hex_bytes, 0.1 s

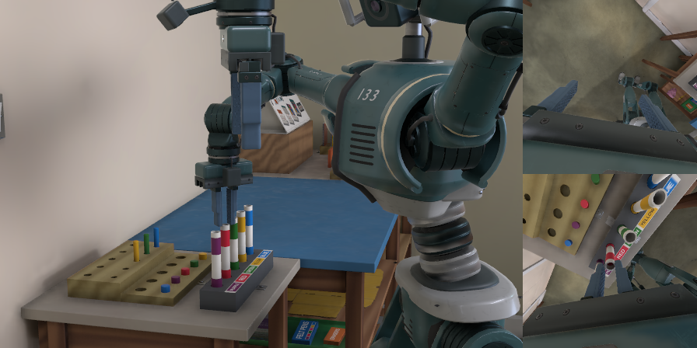R -79 404 1585, 0 100 0, 87 0 50, 19. L -20 127 914, 0 100 0, -12 0 99, 110. Base. Camera 563, 0 19 98, 100 1 0

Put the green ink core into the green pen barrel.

88E7D37B3800800800C34800800800800800800000800800800
